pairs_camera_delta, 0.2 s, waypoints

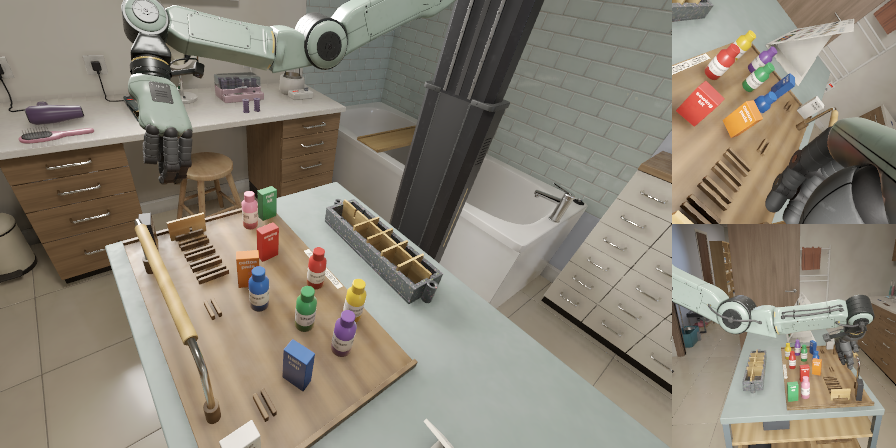R -324 -102 645, -31 83 46, 59 55 -59, 17, tips 20 38 149, 31 75 150, 9 74 150, -14 48 79. Base. Camera 527, 12 -79 -61

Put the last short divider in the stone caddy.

position x=-2 y=+15 z=+12 thumb thumb_x=+0 thumb_y=+0 thumb_z=+0 index index_x=+0 index_y=+1 index_z=+0 middle middle_x=+0 middle_y=-1 middle_z=+0 ring ring_x=+0 ring_y=+0 ring_z=+0 | base forward=+0 left=+0 turn_left=+0.0
